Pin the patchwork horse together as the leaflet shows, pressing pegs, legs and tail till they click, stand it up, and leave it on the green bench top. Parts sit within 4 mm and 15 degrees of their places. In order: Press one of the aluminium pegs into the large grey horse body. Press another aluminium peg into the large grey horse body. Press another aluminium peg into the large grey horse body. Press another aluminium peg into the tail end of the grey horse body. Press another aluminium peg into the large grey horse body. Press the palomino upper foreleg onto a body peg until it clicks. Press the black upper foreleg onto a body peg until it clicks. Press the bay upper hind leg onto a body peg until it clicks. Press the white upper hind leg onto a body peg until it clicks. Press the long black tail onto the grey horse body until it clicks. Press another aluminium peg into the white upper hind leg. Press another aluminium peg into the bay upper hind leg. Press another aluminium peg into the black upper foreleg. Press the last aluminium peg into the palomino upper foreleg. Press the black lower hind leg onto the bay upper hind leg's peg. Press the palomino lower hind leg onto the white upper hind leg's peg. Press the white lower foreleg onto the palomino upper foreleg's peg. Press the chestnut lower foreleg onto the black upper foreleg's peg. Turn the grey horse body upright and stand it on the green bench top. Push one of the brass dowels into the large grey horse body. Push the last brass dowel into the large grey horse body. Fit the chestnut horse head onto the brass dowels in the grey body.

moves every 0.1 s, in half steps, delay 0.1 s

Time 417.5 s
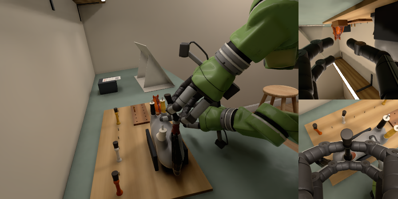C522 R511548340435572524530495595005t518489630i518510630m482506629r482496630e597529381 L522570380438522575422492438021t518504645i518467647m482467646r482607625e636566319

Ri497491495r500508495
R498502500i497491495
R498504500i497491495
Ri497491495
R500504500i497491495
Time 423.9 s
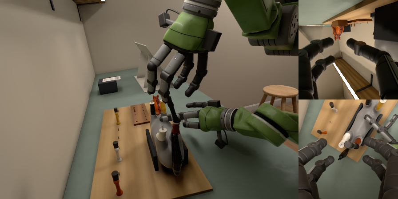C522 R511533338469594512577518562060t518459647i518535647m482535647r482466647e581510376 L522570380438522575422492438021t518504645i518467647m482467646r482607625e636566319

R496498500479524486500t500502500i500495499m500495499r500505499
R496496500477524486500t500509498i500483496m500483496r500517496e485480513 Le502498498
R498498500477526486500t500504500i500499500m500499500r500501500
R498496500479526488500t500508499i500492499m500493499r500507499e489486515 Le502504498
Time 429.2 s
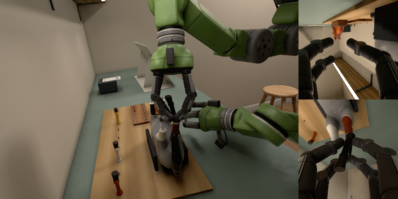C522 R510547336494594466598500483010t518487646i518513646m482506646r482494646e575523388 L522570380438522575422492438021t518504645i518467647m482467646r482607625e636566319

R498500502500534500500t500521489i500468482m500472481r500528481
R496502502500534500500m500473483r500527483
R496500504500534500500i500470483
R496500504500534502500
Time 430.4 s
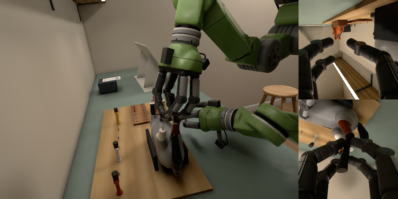C522 R508547338471593479559500419006t518489645i518512646m482505645r482495645e581530386 L522570380438522575422492438021t518504645i518467647m482467646r482607625e636566319

R498502506500534500500
R498502504500532500500
R498502504500530502500
R498502504500520502500
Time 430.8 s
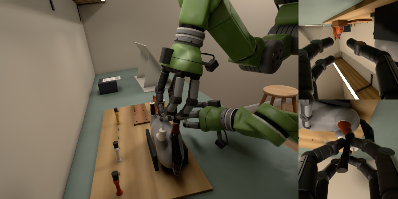C522 R508547339467593486537499407006t518489645i518512646m482505645r482495645e581531384 L522570380438522575422492438021t518504645i518467647m482467646r482606625e636566319

hold
R500502502502500500500
hold
hold
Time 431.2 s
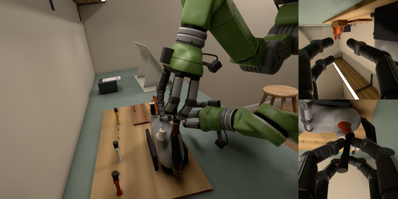C522 R508546339465593488531499405006t518489645i518512646m482505645r482495645e582531384 L522570380438522575422492438021t518504645i518467647m482467646r482606625e636566319

R500500504498508500500
R502500506492518501500t500519490i500469482
R503500508490524503500
R503500508492522503500
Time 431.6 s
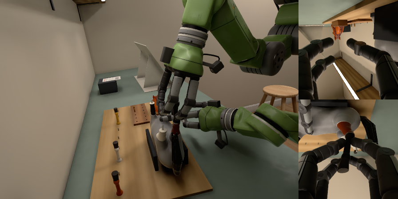C522 R508546340463592487522495403006t518490645i518512646m482505645r482495645e582532384 L522570380438522575422492438021t518504645i518467647m482467646r482606625e636566319

R502500504496514502500
hold
hold
Rt501514493i500475487m500479488r500521488
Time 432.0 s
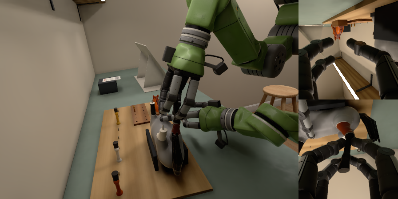C522 R508546340461591488513492401006t518490645i518512646m482505645r482495645e583534384 L522570380438522575422492438021t518504645i518467647m482467646r482606626e636566319

Rt500505498i500491497m500492497r500508497
Rt500499500i500501500m500501500r500499500
Rt500499500i500501500m500501500r500499500
Rt500498499i500501499m500501499r500499499
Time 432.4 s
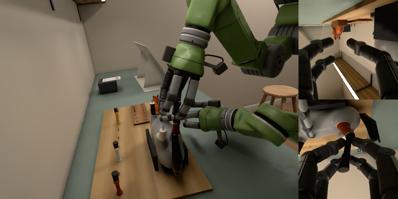C522 R508546341461591488513492401009t518489645i518514647m482506646r482493646e583534384 L522570380437522575422492438021t518504645i518467647m482467646r482606625e636566319

Rt500498499i500501499m500502499r500498499
Rt500494500i500505499m500507500r500493500
Rt500488501i500511500m500515501r500485501
Rt500483502i500515501m500521502r500480502
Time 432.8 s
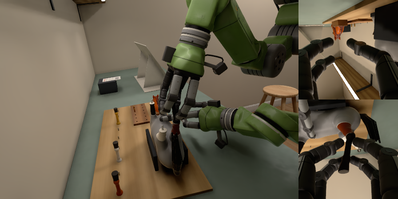C522 R509546341461591488513493401016t518484645i518517646m482510645r482490645e584534384 L522570380438522575422492438021t518504645i518467647m482467646r482607625e636566319

Rt500485501i500514500m500519501r500481501
Rt500491501
Ri500504500
hold
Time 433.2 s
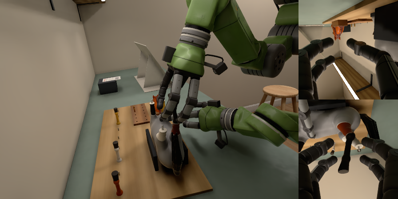C522 R509546341461591488513493401047t518468647i518531646m482530646r482470646e583534384 L522570380438522575422492438021t518504645i518467647m482467646r482607625e636566319

hold
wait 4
R500498500
R500490500
R500480500
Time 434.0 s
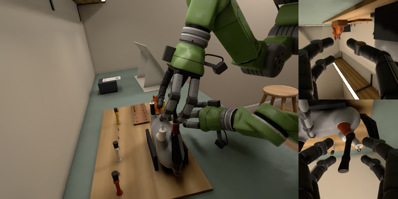C522 R509546341461591488513493401048t518468647i518532647m482532646r482468646e583534384 L522570380438522575422492438021t518504645i518467647m482467646r482607625e636566319

R500460500
R498444500
R498438502
R498446506
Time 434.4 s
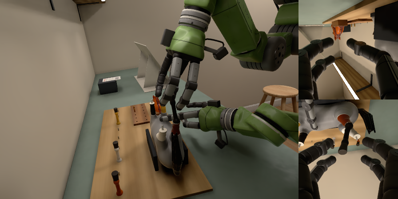C522 R508537341461591488513493401048t518468647i518532647m482532646r482468646e582529383 L522570380438522575422492438021t518504645i518467647m482467646r482607625e636566319

R495466512
R493488513
R495500510
hold
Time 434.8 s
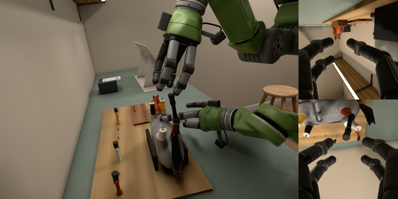C522 R508530343461591488514493401048t518468647i518532647m482532646r482468646e580523383 L522570380438522575422492438021t518504645i518467647m482467646r482607625e636566319

hold
hold
R496502498t500505500i500495500m500495500r500505500
R494502496
R494502498t500505500i500495500
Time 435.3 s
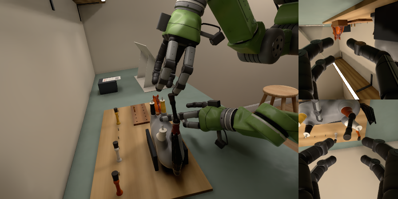C522 R507531343461591488513493401044t518470647i518530647m482530646r482470646e580523383 L522570380438522575422492438021t518504645i518467647m482467646r482607625e636566319

Rt500505500i500495500m500496500r500505500
R500500500t500505500i500495500m500496500r500505500
Rt500505500i500495500m500496500
Rt500505500i500495500m500496500r500505500
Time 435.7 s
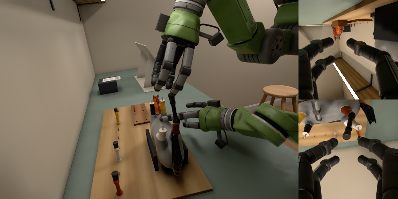C522 R507531343461591488513493401032t518476647i518524647m482525646r482476646e579523383 L522570380438522575422492438021t518504645i518467647m482467646r482607625e636566319

Rt500505500i500495500m500496500r500505500
Rt500505500i500495500m500496500
Rt500505500i500495500m500496500r500505500
Rt500505500i500495500m500496500r500504500
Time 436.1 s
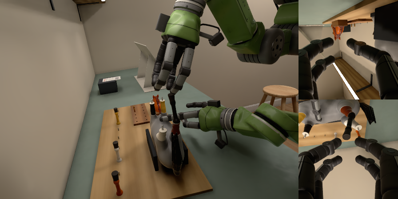C522 R507531343461591488513493401019t518483647i518518647m482520646r482481646e579523383 L522570380438522575422492438021t518504645i518467647m482467646r482607625e636566319

Rt500505500i500495500m500496500r500504500
Rt500505500i500495500m500496500r500505500
Rt500505500i500495500m500496500
Rt500505500i500495500m500496500r500505500
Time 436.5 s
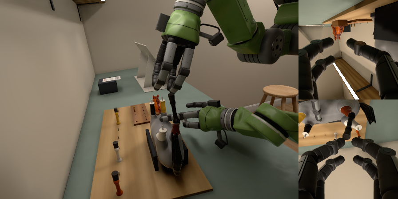C522 R507531343461591488513493401009t518488647i518513647m482516646r482486646e579523383 L522570380438522575422492438021t518504645i518467647m482467646r482607625e636566319

Rt500505500i500495500m500496500r500505500
Rt500505500i500495500m500496500r500505500
Ri500495500m500496500r500505500
R500504500i500496500m500496500r500505500
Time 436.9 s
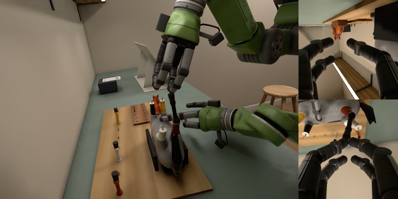C522 R507531343461591488513493401000t518494647i518508647m482512646r482491647e579523383 L522570380438522575422492438021t518504645i518467647m482467646r482607625e636566319

R500508500m500496500r500504500
R498512500m500496500r500503500e504504504
R498512500500502500500m500495500e504506504
R500514500500510500500t501506497i500491496m500494497r500507497e504508500
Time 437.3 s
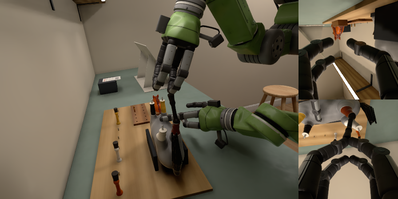C522 R507532343461591488513493401000t518494647i518507648m482508647r482494647e580524383 L522570380438522575422492438021t518504645i518467647m482467646r482607625e636565319

R502516500500518500500t501519489i500471483m500475485r500526484e504510496
R502518500500524498500t501532478i500454463m500458466r500543464e504508494
R500516500500524498500t501531478i500454462m500458466r500543464e504506494
R500518498500516500500t501530478i500454461m500459466r500543464e504508496
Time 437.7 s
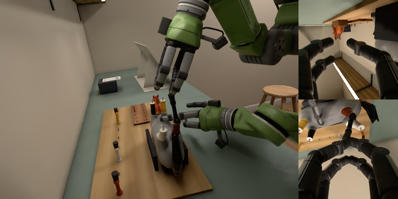C522 R507533344460591493500492400000t518498645i518507647m482506645r482496646e581524383 L522570380438522575422492438021t518504645i518467647m482467646r482607625e636566319

R502524498t501530478i500453460m500458465r500543463e506514500
R502530498t501530478i500452458m500457464r500543462e508516503
R500532498t501531477i500451457m500457463r500544461
R496532498i500450456m500456462r500545460
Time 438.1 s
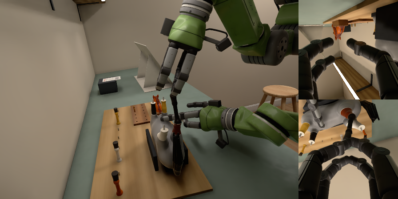C522 R508533344459591494495492400000t518500643i518508647m482506645r482497645e582524382 L523570380438522575422492438021t518504645i518467647m482467646r482607625e636566319

Rt501530477i500449454m500455460r500545458
Rt501530477i500449453r500546457
Ri500448452m500454458r500546456
Rt501531476i500448451m500454457r500547455
Ri500447450m500453456r500547454
Rt501532475i500447448m500453455r500548452
Rt501532474i500446447m500452454r500548451
Rt501533473i500446445m500452452r500549449
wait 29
R492518499t501532474i500446446m500452453r500548450
R492508499t501519486i500457466m500463471r500536469
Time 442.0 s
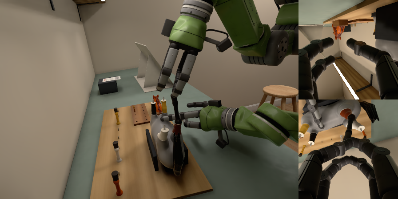C522 R509534343459591494495491401000t517501642i518508647m482506645r482497645e582525382 L523570380438522575422492438021t518504645i518467647m482467646r482607625e636566319

R490500501t501491500i500491491m500496494r500503494
R492492501t501470504i500521499m500523501r500475501
R496488502t500470504i500525500m500526502r500472502
R500486502
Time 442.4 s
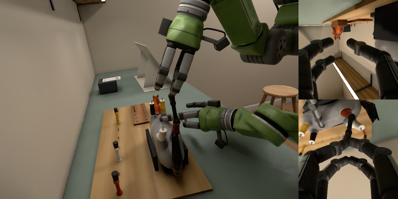C522 R507533343460591495495492400000t518492643i518507644m482508643r482494643e581523382 L522570380438522575422492438021t518504645i518467647m482467646r482607625e636566319

R500486500t500490501
R500484500
R500484500m500502500
R500484500
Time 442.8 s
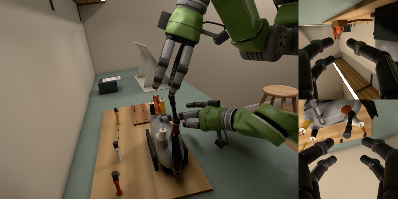C522 R507529344459591495495492400047t518468647i518531647m482531647r482469647e581521382 L522570380438522575422492438021t518504645i518467647m482467646r482607625e636566319

R500486500
R500492500e504484502 Le502502498
hold
hold
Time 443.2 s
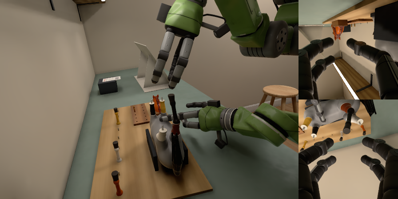C522 R507526344459591495495492400048t518468647i518532647m482532647r482468647e581518382 L522570380438522575422492438021t518504645i518467647m482467646r482607625e636566319

hold
R498488504t500505500i500495500m500495500r500505500
R491482509500498498500
R476500528502496496500t500505500i500495500m500495500r500505500e487486515
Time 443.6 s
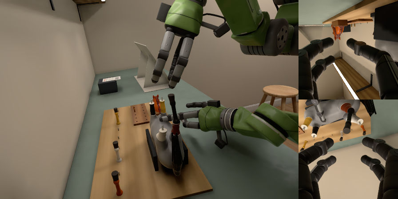C522 R507525344459591495495492400047t518469647i518531647m482531647r482469647e581517382 L522570380438522575422492438021t518504645i518467647m482467646r482607625e636566319

R458526549502494496500t500505498i500492498m500493498r500508498e482502527
R445544564502494494500t500514496i500480494m500480494r500520494e475514532
R438552571502492494500t500501500i500500501m500500501r500499500
R436552573502492494500t500497502i500505502r500495502
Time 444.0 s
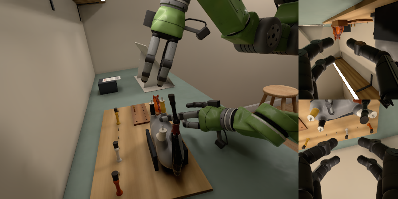C522 R499529353463593495499494400028t518477645i518521645m482522645r482479645e577516386 L522570380438522575422492438021t518504645i518467647m482467646r482607625e636566319

R436552573502492494500m500510503
R436550573502492494500r500495501
R438550573502492494500t500499500i500502500
R438552573502492494500
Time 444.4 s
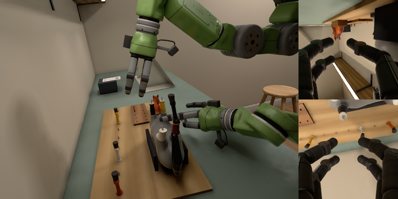C522 R485541369468595495505496400035t518475647i518525647m482525647r482475647e568519393 L522570380438522575422492438021t518504645i518467647m482467646r482607625e636566319

R438552573504492496500
R438552571504492496500
R436550571502492494500
R436550573502492494500
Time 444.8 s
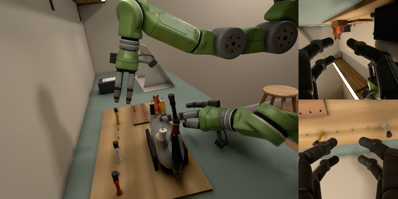C522 R472552385473596495511498401036t518474647i518526647m482526647r482474647e559519400 L522570380438522575422492438021t518504645i518467647m482467646r482607625e636566319

R438552571504492496500
R445558564504492496500
R452562552502494498500
R469564532502496500500
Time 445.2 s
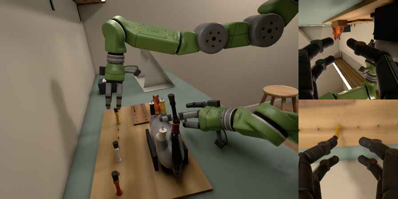C522 R459564400479598495517499401036t518474647i518526647m482526647r482474647e548514407 L522570380438522575422492438021t518504645i518467647m482467646r482607625e636566319

R487560513 Lr500499501
R498550502
R500536498
R500522496500500500500
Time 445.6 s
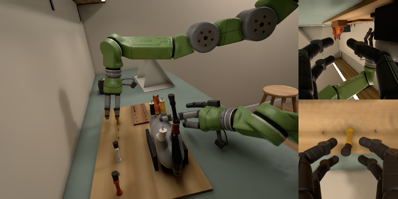C522 R455576405479598496518499402036t518474647i518526647m482526647r482474647e545514409 L522570380438522575422492438021t518504645i518467647m482467646r482607624e636566319

R500512496
hold
hold
hold
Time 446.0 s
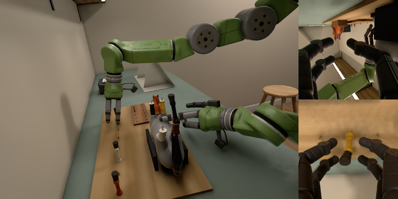C522 R455580405480598495518499402036t518474647i518526647m482526647r482474647e545515409 L522570380438522575422492438021t518504645i518467647m482467646r482607624e636566319

hold
hold
R502500498
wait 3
R500500498t500505500i500495500m500495500r500505500
R500500496
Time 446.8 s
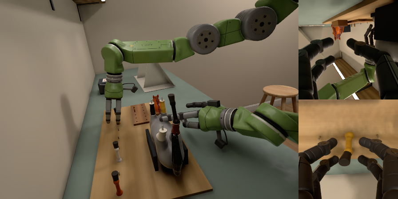C522 R455580405479598495518499402036t518474647i518526647m482526647r482474647e545515409 L522570380438522575422492438021t518504645i518467647m482467646r482607624e636566319

Rt500505500i500495500m500495500r500505500
R500498496t500505500i500495500m500495500r500505500
Rt500505500i500495500m500495500r500505500
R500500498t500505500i500495500m500495500r500505500
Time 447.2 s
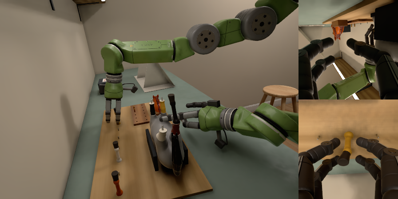C522 R455580404479598495518499402025t518480647i518521647m482521647r482479647e545515409 L522570380438522575422492438021t518504645i518467647m482467646r482607624e636566319

Rt500505500i500494500m500495500r500505500
Rt500505500i500494500m500495500r500505500
Rt500505500i500494500m500495500r500505500
Rt500505500i500494500m500495500r500505500
